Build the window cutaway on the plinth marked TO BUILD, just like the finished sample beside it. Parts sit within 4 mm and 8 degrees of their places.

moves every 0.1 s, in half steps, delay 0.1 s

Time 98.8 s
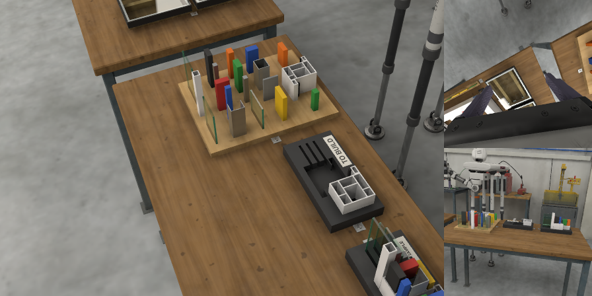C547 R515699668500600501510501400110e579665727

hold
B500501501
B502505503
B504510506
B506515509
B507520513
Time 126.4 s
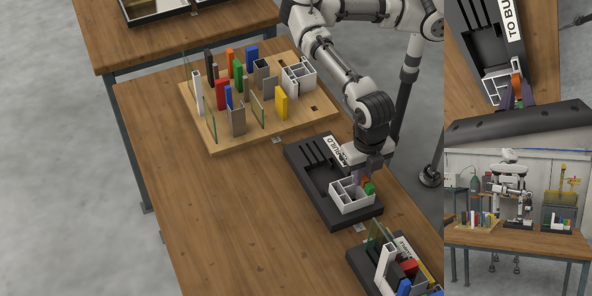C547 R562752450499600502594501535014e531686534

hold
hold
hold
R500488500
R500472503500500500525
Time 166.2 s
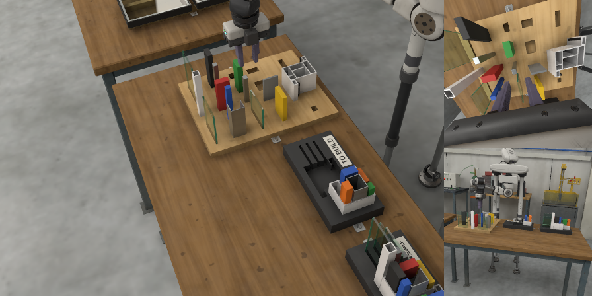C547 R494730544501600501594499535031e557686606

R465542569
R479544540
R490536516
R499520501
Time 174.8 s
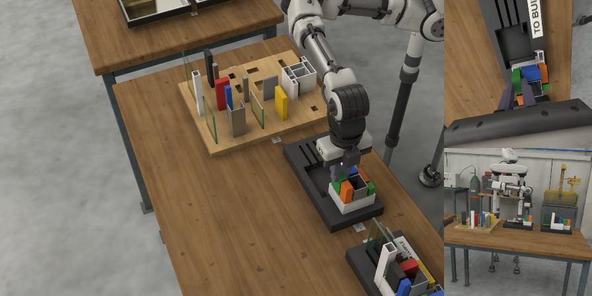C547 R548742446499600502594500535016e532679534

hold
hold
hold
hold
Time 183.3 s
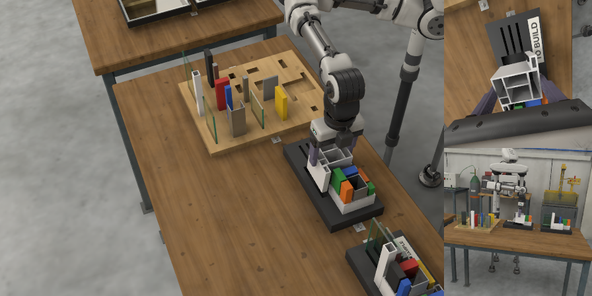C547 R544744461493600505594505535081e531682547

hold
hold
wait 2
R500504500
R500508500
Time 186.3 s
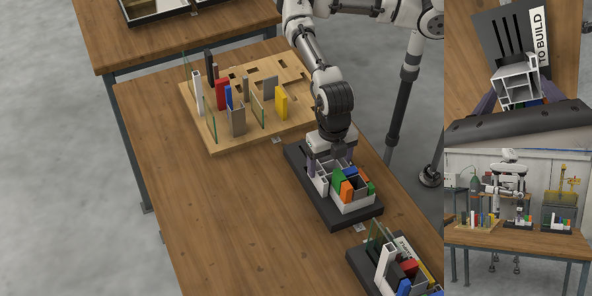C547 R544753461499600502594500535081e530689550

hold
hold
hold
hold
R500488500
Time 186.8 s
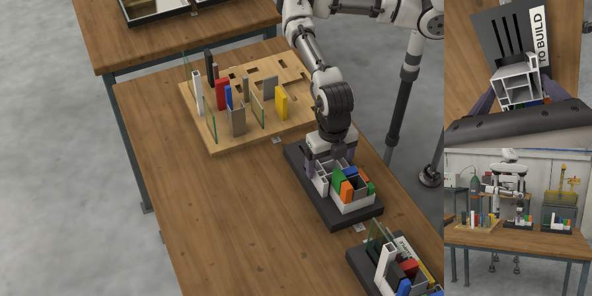C547 R544754461499600502594500535091e530689550

R499472501500500500460e504478502
R495448507500500500460
R492430518500500500460
R480432547
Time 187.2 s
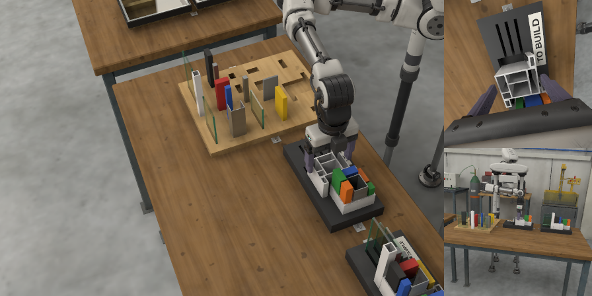C547 R543745463499600502594500535086e531684552

R468446579500500500460e519476582
R460464600500500500460e525486601
R458474604500500500470e530494604
R457480605e535504603
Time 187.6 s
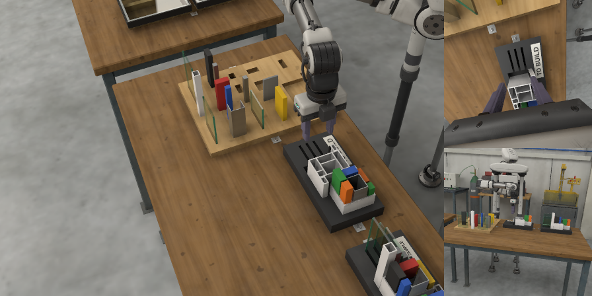C547 R536736480499600501594500535051e536681571

R455480606e541504597
R455480606e544506592
R457484605e548506588
R457492605e549510580
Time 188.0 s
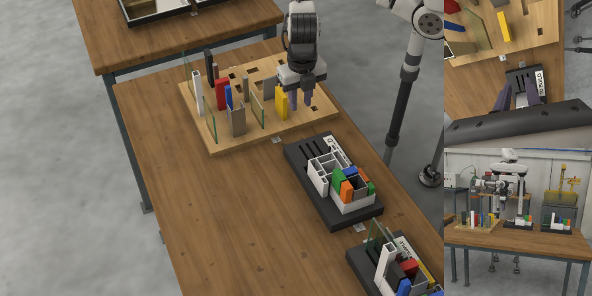C547 R526732504500600501594500535027e544683590

R458506604e549518574
R463526588e543526564
R472544568e533530546
R483544539
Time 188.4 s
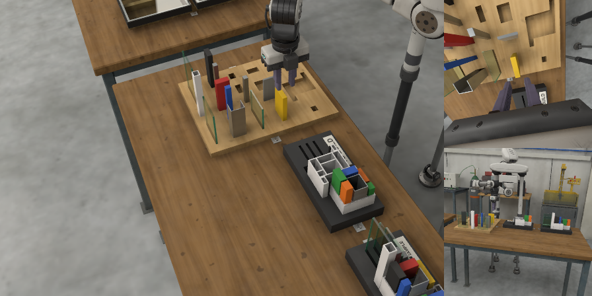C547 R520738521500600501594499535027e553688603

R493534517
R498518504
R500508500
hold
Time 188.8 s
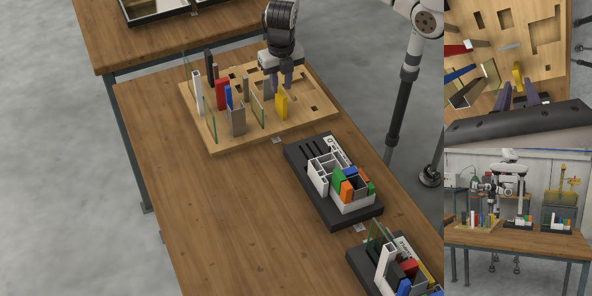C547 R519741522500600502594499535027e554690604

hold
hold
R500506500
R500514500
R500526500
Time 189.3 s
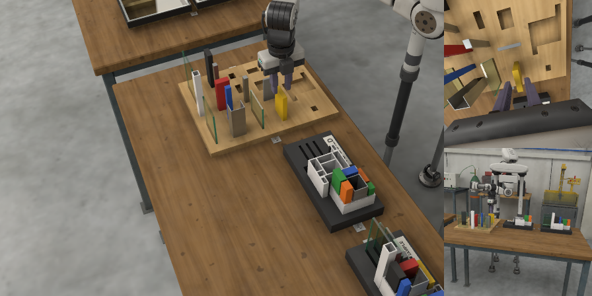C547 R519743522500600502594499535027e554691604

R499534499
R499530499
R500522500
R500512500
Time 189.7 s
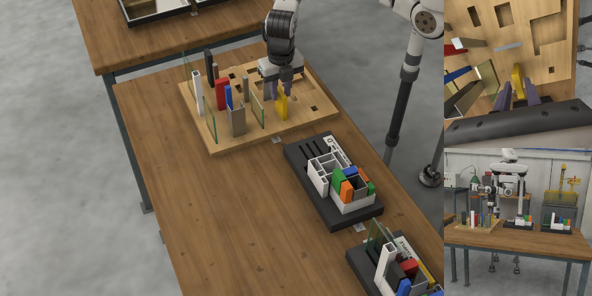C547 R519748522500600502594499535027e554694605

hold
R500500500
R500498500500500500473
hold
R500500500
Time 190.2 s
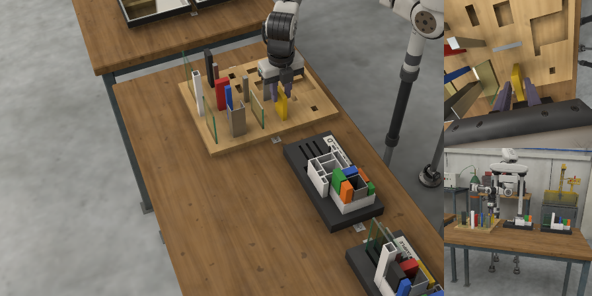C547 R519749522500600502594499535027e554695605

hold
hold
hold
hold
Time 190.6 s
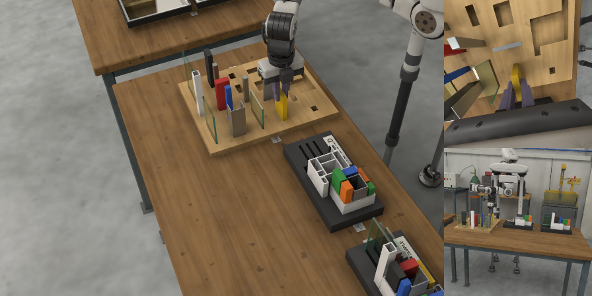C547 R519749522500600502594499535012e554695605

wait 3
R500488500
R500472500e501480499
R503446497e502466496
R506430489e499460493
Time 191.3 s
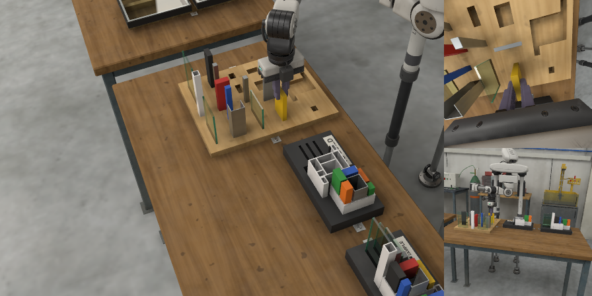C547 R519743521500600502594499535012e554691604

R521424463e485458474
R537428436e472456456
R546438416e464454441
R549446411e463456434
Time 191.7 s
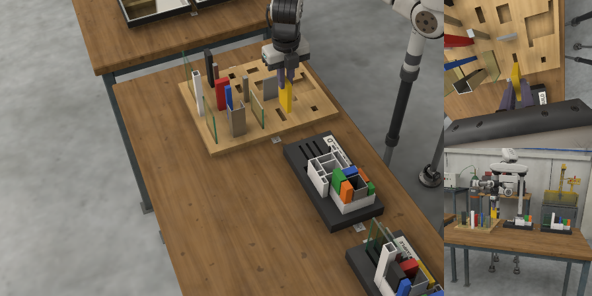C547 R525729510500600502594499535012e549682596

R551450410e463460428
R551450410e468458424
R551450410e471456419
R550450408e476456415
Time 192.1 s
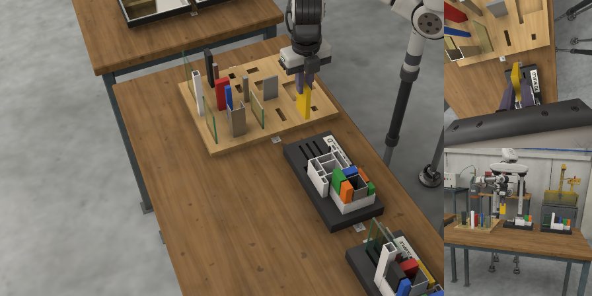C547 R534720495500600502594500535012e542673581

R551460407e479460412
R553474406e482468407
R551502407e482480410
R548528415e474512411
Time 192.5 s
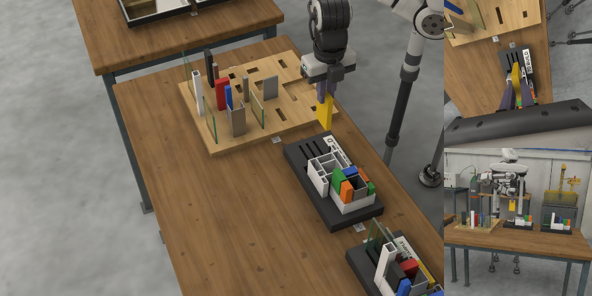C547 R545713476499600502594500535012e538666562

R537552436e469544431
R522562459
R510554481
R503536495
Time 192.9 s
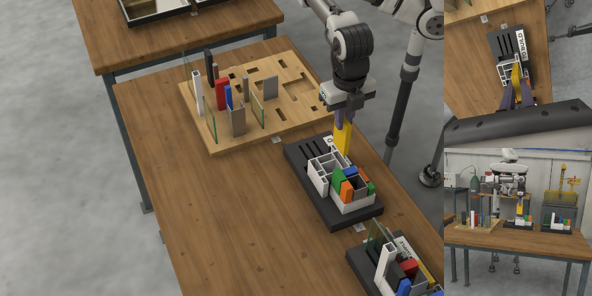C547 R551723464499600502594500535012e534674552

R500518500
hold
hold
hold
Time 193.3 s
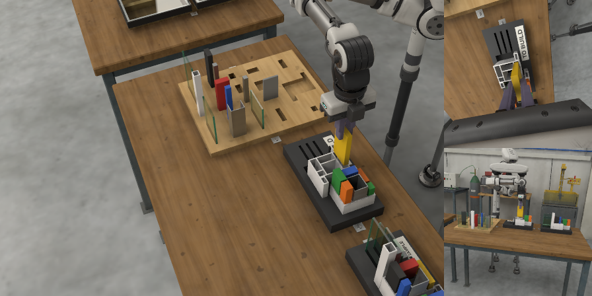C547 R551727464499600502594500535012e533675552

hold
R500504500
R500508500
R501512499
R501512499
R500512500
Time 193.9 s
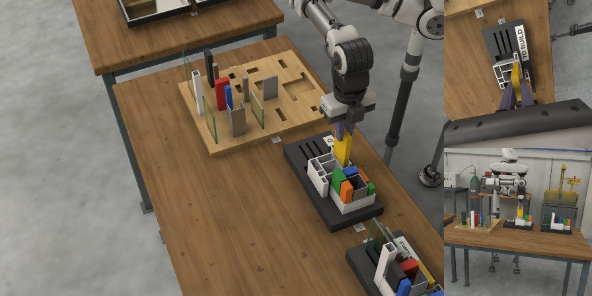C547 R551729464499600502594500535012e533676552

R500510500
R500506500
R500506500
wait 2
R500516500
R500526500
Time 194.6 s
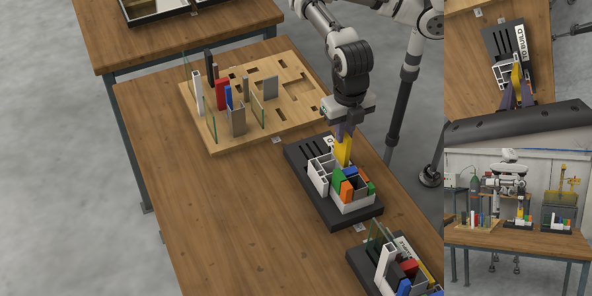C547 R551730464499600502594500535012e533677552

R500544500
R499558499e494520500
R500568500e494522500
R500572500
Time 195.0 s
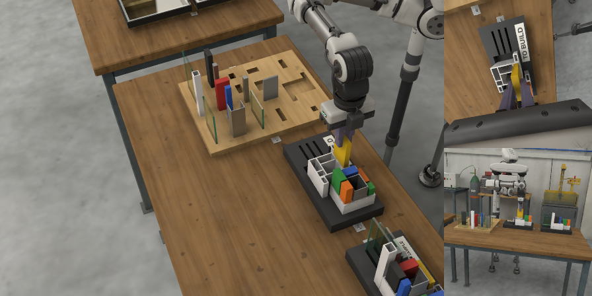C547 R551736464499600501594500535012e532679552

R500572500
R500568500
R500560500
R500546500
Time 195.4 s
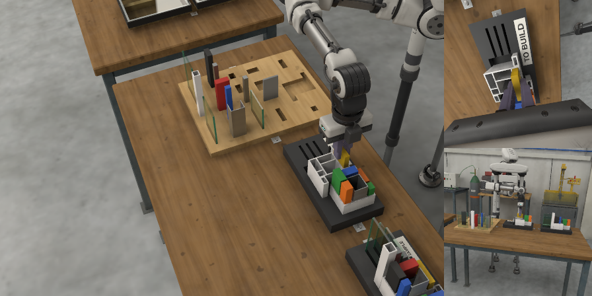C547 R551746464499600502594501535012e531685551

R500520500
R500504500
R500500500
hold
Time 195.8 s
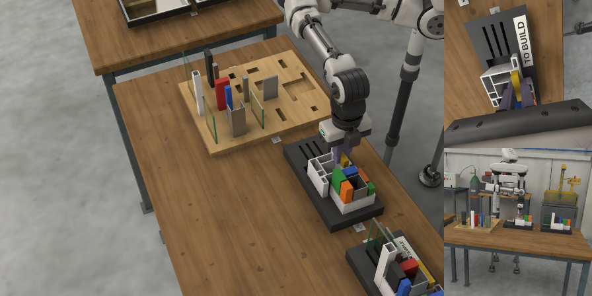C547 R551748464499600502594500535012e531685551

hold
R500500500500500500510
hold
hold
hold
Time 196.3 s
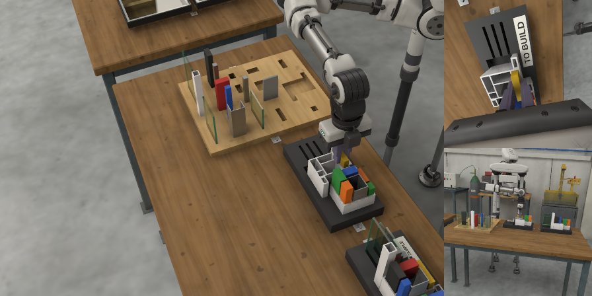C547 R551748464499600502594500535022e531685551

hold
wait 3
R500488500e503488497
R499474501500500500531e504482502
R493452504e507474507
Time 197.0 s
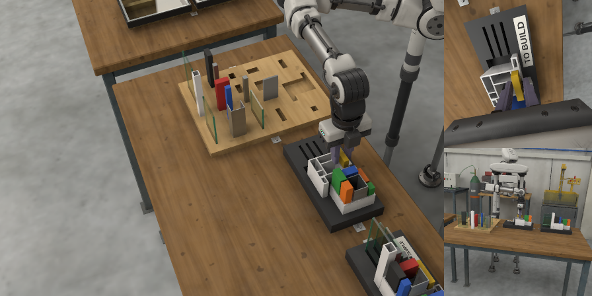C547 R551746464499600502594500535022e531684552

R482438513e509472519
R456440531e510480539
R429454549e513486560
R411470560
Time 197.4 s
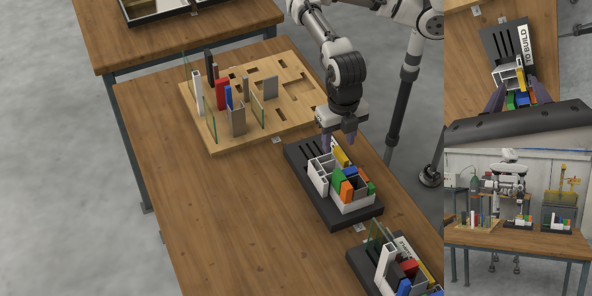C547 R543734469499600501594500535053e533679559

R408480562
R407488564
R407488564e515506553
R407488564e516500545
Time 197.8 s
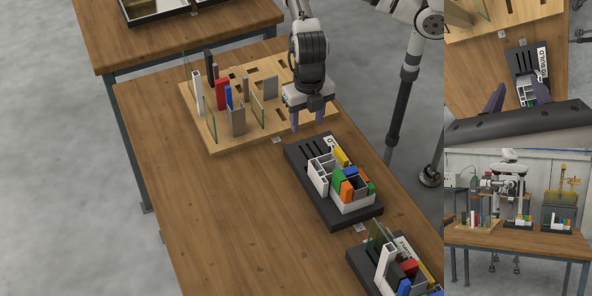C547 R525731482500600501594500535053e536681571

R407488564e514502541
R407488564e512506535
R407490564e510506526
R408498562e507508520
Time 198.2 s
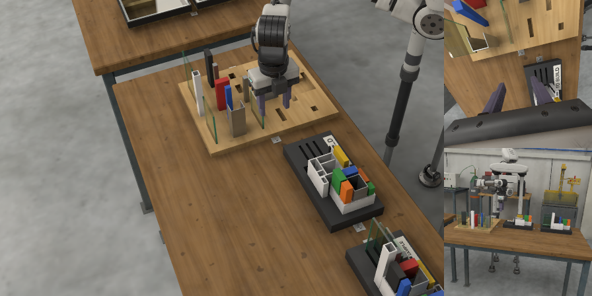C547 R506728495500600501594500535053e538682578

R411510562e503514516
R424528553e501520513
R444544539e498522507
R468544521e497520503
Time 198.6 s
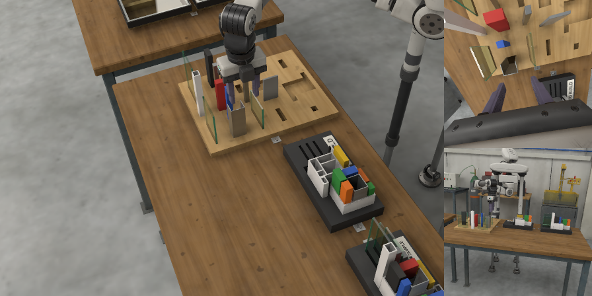C547 R491733505500600501594499535053e539686581

R485532508e500518506
R497518503
hold
hold
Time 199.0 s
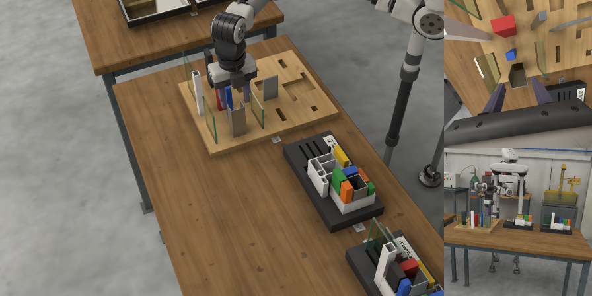C547 R489737506500600501594500535053e538688581

hold
hold
R501504499
R501512499
R500520500
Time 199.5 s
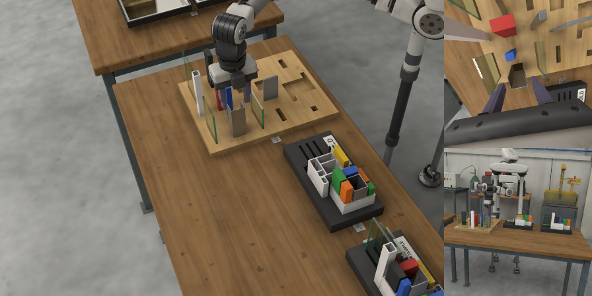C547 R489738506500600501594500535053e538689581

R500526500
R500524500
R500518500
hold
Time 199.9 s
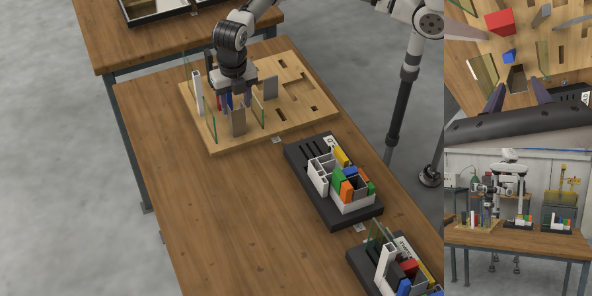C547 R489743506500600501594500535053e538691582

R500504500
hold
R500500500500500500460
R500498500500500500460
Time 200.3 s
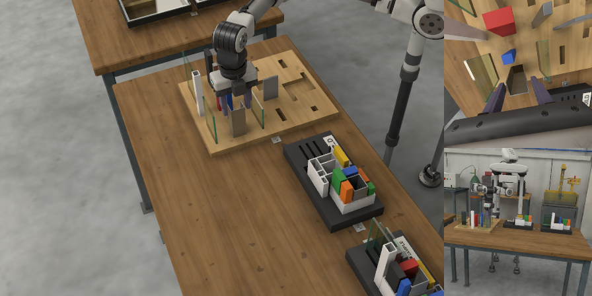C547 R489743506500600501594500535053e538692582

R500498500500500500460
R500500500500500500460
R500500500500500500461
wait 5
R500490500
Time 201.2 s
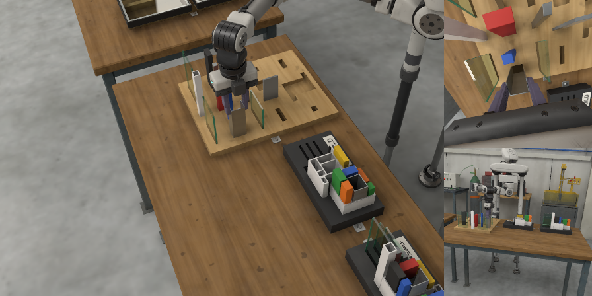C547 R489743506500600501594500535038e538692582

R500474500
R501448499e502466493
R507430493
R528422475
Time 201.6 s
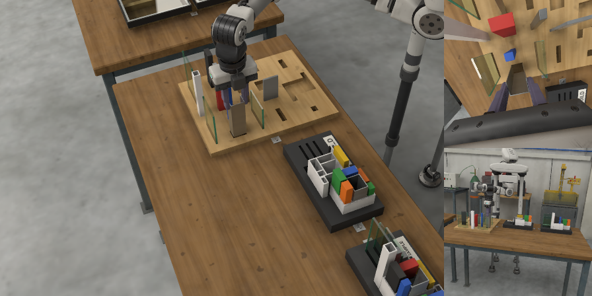C547 R489734506500600502594500535038e539686581

R551428455501500499500
R567440440504500499500e496460469
R575450434e495462464
R578456431501500499500e494466460
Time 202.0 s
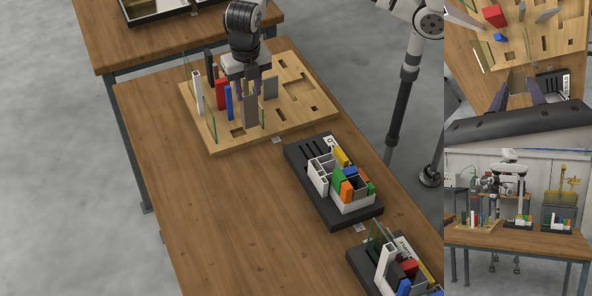C547 R504721493500600504594499535038e538679575

R578458431501500499500e494468457
R578458431503500497500e493468450
R578456431e495466446
R578456431503500497500e497466442
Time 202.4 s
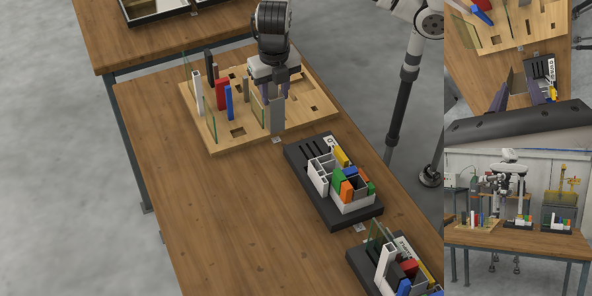C547 R517713481501600505594497535038e537672566

R579460433e500468439
R581468431503500497500e500472436
R581482429e500476433
R575504431501500499500e498486435
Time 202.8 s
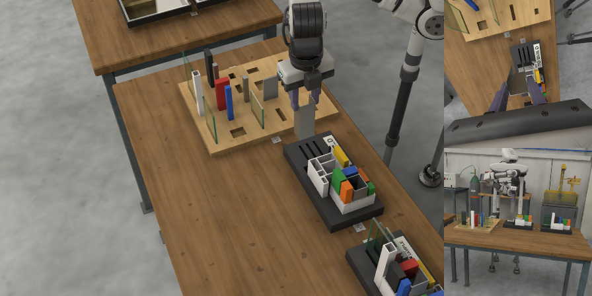C547 R535707466502600507594496535038e537666553

R569530439501500499500e495500440
R549550456e491516457
R531558472501500499500e490520474
R513552488
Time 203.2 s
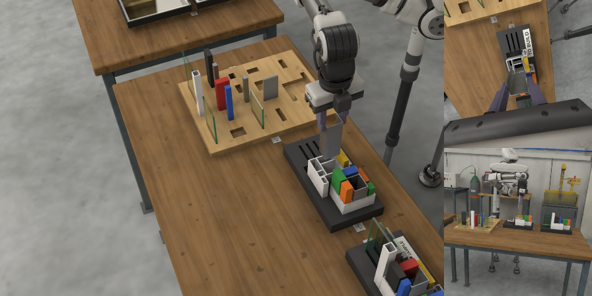C547 R544717458502600509594495534038e535668543

R507536496
R500518500
hold
hold
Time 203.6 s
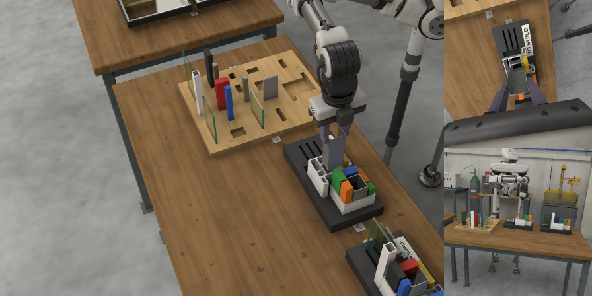C547 R545721457502600509594495535038e534670543

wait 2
R500502500
R501508499
R501510499
R500510497
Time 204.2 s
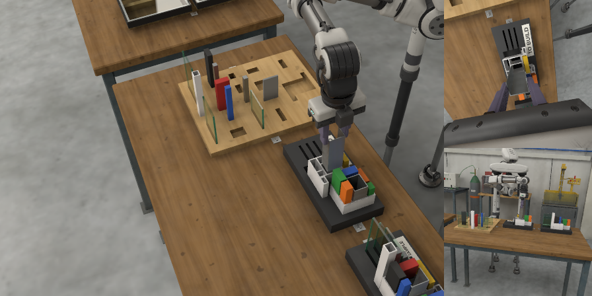C547 R545722457502600509594495534038e534671543

R498506494
R495502491499500501500
R499500499493500504500
R502502506485500508500
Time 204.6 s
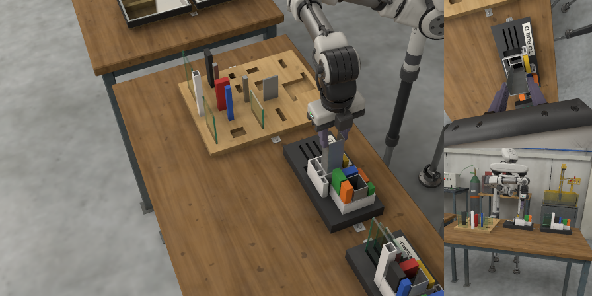C547 R544723457502600508594495535039e534672542

R505504509485500508500
R504506507
hold
hold
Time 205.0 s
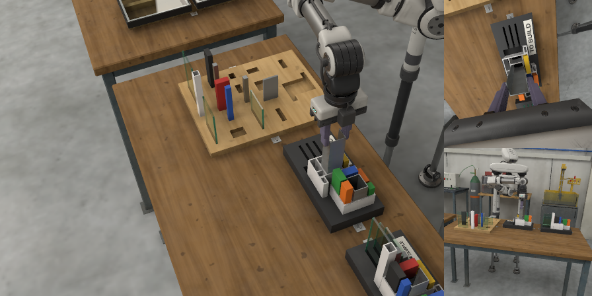C547 R545724458499600502594500535038e534673547

hold
R500500500
hold
hold
R499500501
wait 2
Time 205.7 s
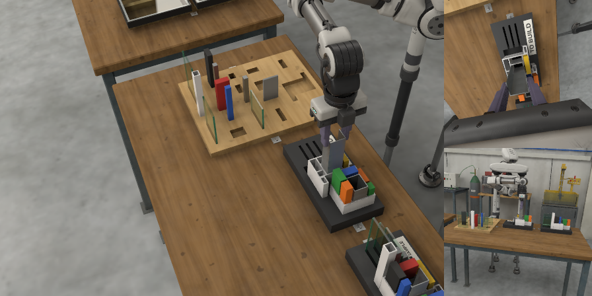C547 R545725458499600502594500535038e534673547

hold
R500506500e501496501
R500516500e500500503
R500528500e497510503
R500536500e496516504
